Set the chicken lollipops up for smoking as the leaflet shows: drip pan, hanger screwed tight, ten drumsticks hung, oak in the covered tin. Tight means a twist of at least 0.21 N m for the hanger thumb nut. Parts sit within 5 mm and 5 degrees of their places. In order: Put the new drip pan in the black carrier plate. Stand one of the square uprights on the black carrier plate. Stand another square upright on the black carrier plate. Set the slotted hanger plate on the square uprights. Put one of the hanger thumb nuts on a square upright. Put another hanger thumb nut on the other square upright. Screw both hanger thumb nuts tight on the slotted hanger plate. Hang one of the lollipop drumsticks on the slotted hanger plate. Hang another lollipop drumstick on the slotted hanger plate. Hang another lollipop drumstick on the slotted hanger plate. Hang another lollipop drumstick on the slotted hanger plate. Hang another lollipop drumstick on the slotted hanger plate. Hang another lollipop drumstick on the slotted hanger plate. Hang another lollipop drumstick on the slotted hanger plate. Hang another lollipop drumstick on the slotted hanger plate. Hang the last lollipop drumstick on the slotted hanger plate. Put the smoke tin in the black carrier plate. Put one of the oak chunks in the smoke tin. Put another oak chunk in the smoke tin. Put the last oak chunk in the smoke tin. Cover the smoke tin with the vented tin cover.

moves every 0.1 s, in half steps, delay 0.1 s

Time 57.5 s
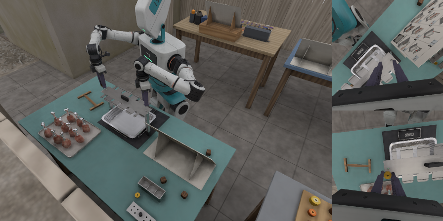C545 R395706514500600501564500423025e385646588 L471701468500600500532500405038e537656440

hold
R505506504e499496506
R510514508e497498510
R510518508
R509518506499500498500
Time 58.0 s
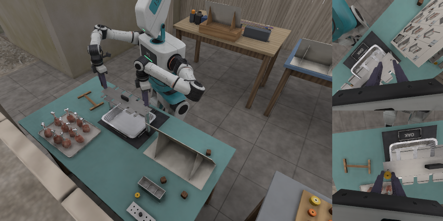C545 R397708515500600500564500423025e385646589 L471701468500600500532500405038e537656440

R505512504
hold
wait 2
R500502500
R500506500
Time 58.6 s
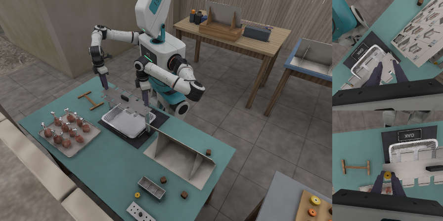C545 R397710516501600500564500423025e384646590 L471701468500600500532500405038e537656440

R500510500
R500512500
R500512500
R500510500
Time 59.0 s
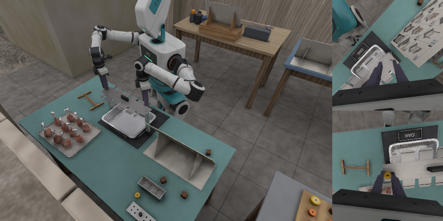C545 R397712516501600500564500423025e384648590 L471701468500600500532500405038e537656440

hold
R499506498
R499506498500500500500
hold
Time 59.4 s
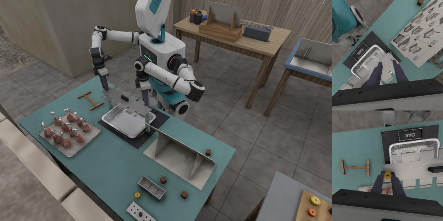C545 R397713516500600500564500423025e384648589 L471701468500600500532500405038e537656440

R500500500
hold
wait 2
R499500498500500500513
hold
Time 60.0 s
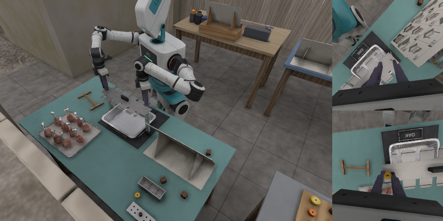C545 R397713516500600500564500423025e384648590 L471701468500600500532500405038e537656440

hold
hold
hold
hold
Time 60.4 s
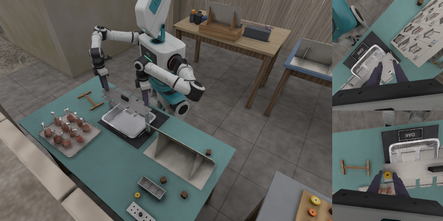C545 R397713516500600500564500423038e384648589 L471701468500600500532500405038e537656440

hold
R500488503
R498472504500502500500
R488466518498510501500
R474474536497520500500
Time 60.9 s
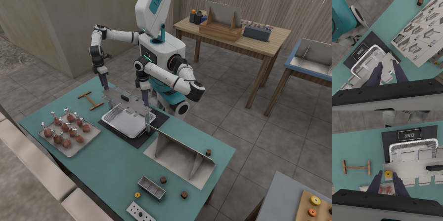C545 R397709516500600500562500422038e384646590 L471701468500600500532500405038e537656440

R455484561494532499500
R439494584494544499500
R429500597493552500500
R425500599493554500500e497508617
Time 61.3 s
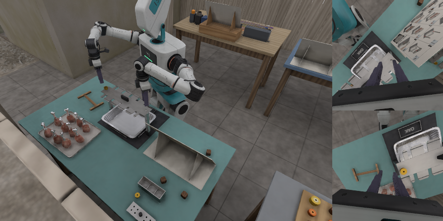C545 R386706531500600496538496408038e381646606 L471701468500600501532500405038e537656440

R426500601493556500500e506510613
R426500601494556499500e512516604
R426500601494556499500
R426500601494556499500
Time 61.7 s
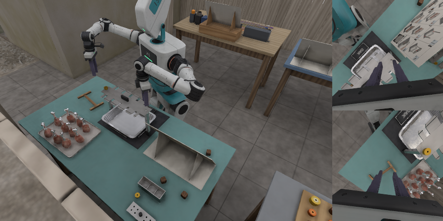C545 R369706553497599490496490401038e382649631 L471701468500600501532501405038e537656440

R426500601493554497500
R425500602492552499500
R425500602492552499500
R426500601492552496500
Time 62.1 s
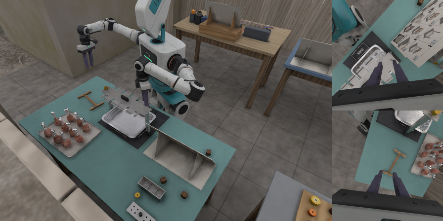C545 R351706579493599485452483414038e389657654 L471701468500600501532500405038e537656440

R427500598491552494500e525516543
R425500599491554494500e526508538
R426500601489554495500e521510529
R426500601488554494500
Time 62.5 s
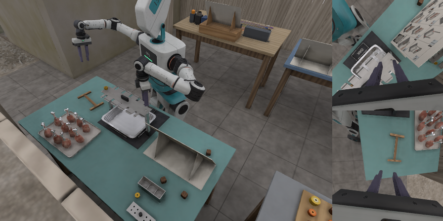C545 R336706598491598480424481438038e393659661 L471701468500600500532500405038e537656440

R426500601488554494500
R425500599490554492500
R426498596491552494500
R428498592489550495500
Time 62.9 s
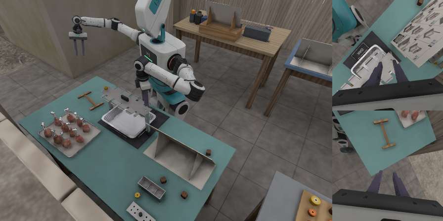C545 R318706623488596475403483480038e395661663 L471701468500600500532500405038e537656440

R442500577492542496500
R459500553496528498500
R475498527498514501500
hold
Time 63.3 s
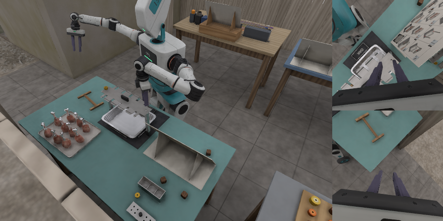C545 R309706636485595473401485504038e392660658 L471701468500600500532500405038e537656440

R497498500501502502500
R499500498
hold
hold
hold
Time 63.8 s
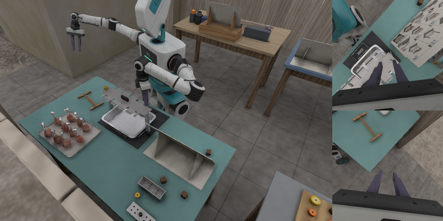C545 R308706636484595474401485505038e392660659 L471701468500600500532500405038e537656440

B499500501
B493500508
B483500520
R503496498 B473499532
L506498501 B463498543
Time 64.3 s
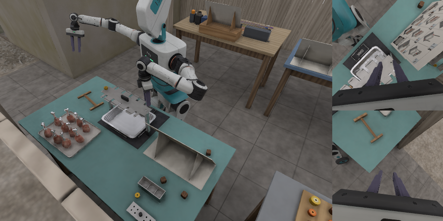C545 R309706631485595473401485501038e392660656 L478701469500600501535500406038e549656447

R502498499 B455498553
R500500500 B448498561
R502498499500498500500 L503500500 B442497567
L503500500 B438496572
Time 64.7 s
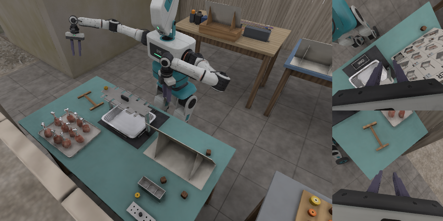C545 R317706613489595471402485486038e395660652 L507701479500600501548500413038e577656464

B436495575
R498502501 B436495576
B438495574
B441496570
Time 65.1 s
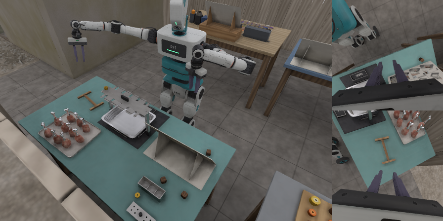C545 R333705590496595470408485464038e400660644 L549701502500600500567501426038e621656504

B446497565
B452497557
R498500501 B459498548
L497500500 B467499538
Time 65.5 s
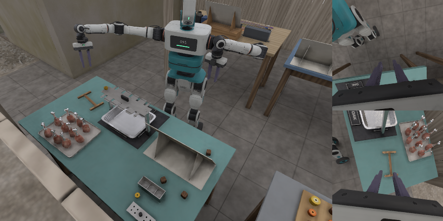C545 R353705571503595470418485444038e407660638 L583701532499600500582501442038e655656553

B477499527
R497502500 B488500515
R496504501500502500500 L495502496 B499500506
L497502495 B509500507
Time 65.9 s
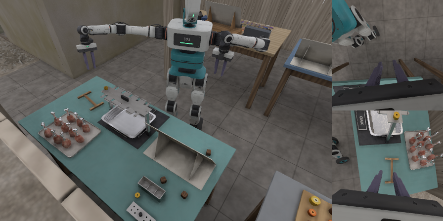C545 R360705566505595470422485439038e408660637 L593701544500600500586500448038e661656566

B518500516
B527501527
R503500493 B536502536
L502502499 B544502543
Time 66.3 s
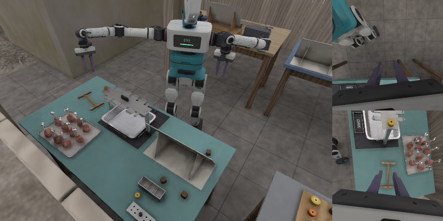C545 R363705546507595470426485435038e407660616 L596701538500600500588500453038e664656563

B550502550
B556503555
R502500499 L502500499 B561504560
B565504563
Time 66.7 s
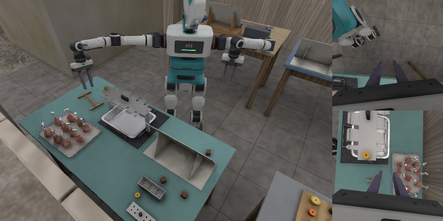C545 R374706503511595471435485425038e408660582 L606701526500600500594500466038e669656560

R502500496500498500500 B567504565
B567504566
B566504565
B564504563
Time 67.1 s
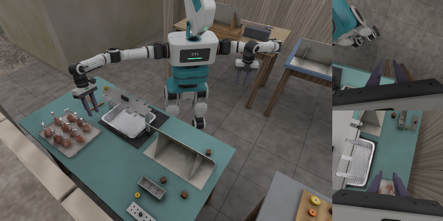C545 R401706441517595474452485414038e419660526 L624701510500600500599500485038e679656557

R500498503 B560503559
B555503554
B549502548
B542502541
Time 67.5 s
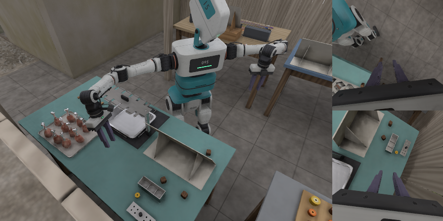C545 R440706387521595478470485406038e443660469 L645701499500600500600500505038e690656556

B533501533
R497498502 B524500524
R495498503 L497498502 B515500515
R493500505
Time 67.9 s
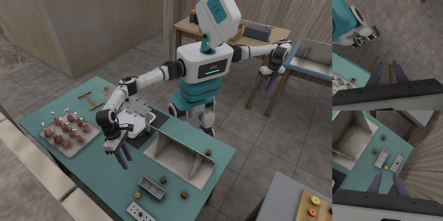C545 R462706365523595480479485403038e454660450 L655701496499600500599501515038e694656556

hold
L498498501
R502498499500502500500
R503500498
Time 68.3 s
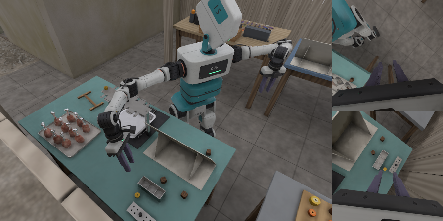C545 R462706365523595480479485403038e454660450 L655701496500600500599500515038e693656556

hold
hold
R499524498500506497497
R499554496502512496500
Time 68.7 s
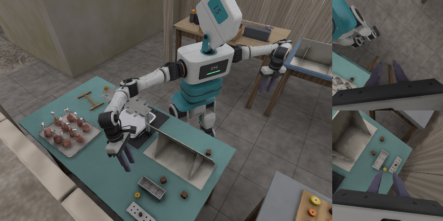C545 R462706364523595480478485404038e454661451 L655701496500600500599500515038e694656556

R500590493504522492500
R498618490505528489500
R498632490504532488500
R499634488504534488500
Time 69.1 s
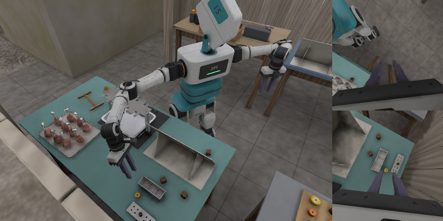C545 R462724363525595480464490407035e452665451 L655701495500600500599500515038e694656556

R499632488506532488500
R498624490505530489500
R499600491501524492500
R498568494501518494500
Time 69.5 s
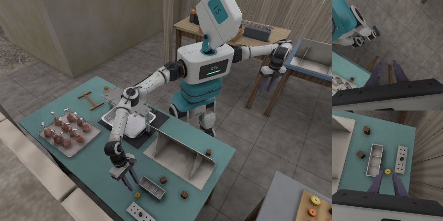C545 R462756361528593477440498420035e456676448 L655701495500600500599500515038e694656556

R498532497
R499510498
R500500500500500500500
hold
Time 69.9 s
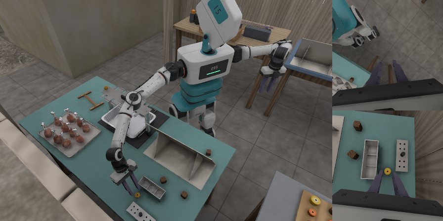C545 R461762360529593476436500424035e458678447 L655701495500600500599500515038e694656556

hold
hold
R507520495500502500500
R513538491500506500500
R514544488
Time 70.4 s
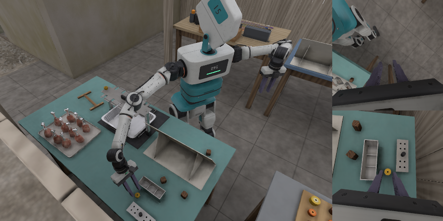C545 R463766359528593475434500425035e460680445 L655701496500600500599500515038e694656556

R510538490
R505522494
hold
R500500500
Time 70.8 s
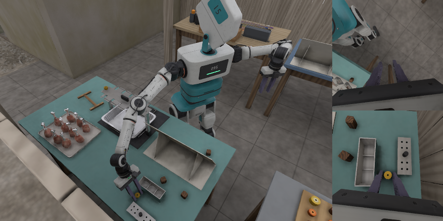C545 R465771358528593475434500425035e464684443 L655701495500600500599500515038e694656556

hold
R500500500500500500465
hold
R500500500
hold
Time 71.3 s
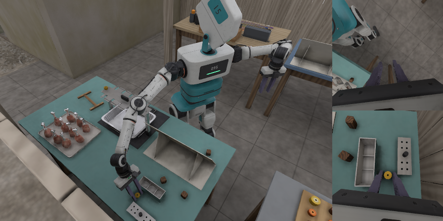C545 R465771358528593475434500425035e463684443 L655701495500600500599500515038e694656556

hold
hold
R500496500
R500478500
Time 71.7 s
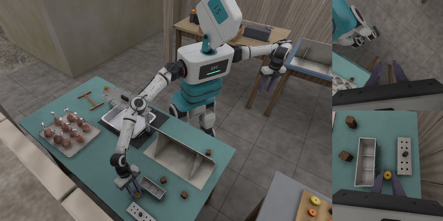C545 R465771358528593475434500425026e463684443 L655701495500600500599500515038e694656556

R500450500
R506416501e467450519
R510390503500498500500e464442523
R512376506500496500500e467448523
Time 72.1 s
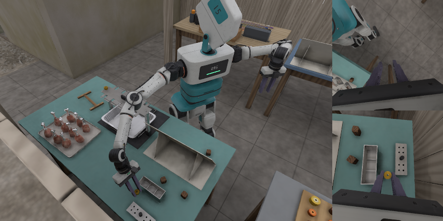C545 R465758358528593475434500425026e459677446 L655701495500600500599500515038e694656556

R515374507502496499500
R513372505502496499500
R515372504502496499500
R523374508502496499500
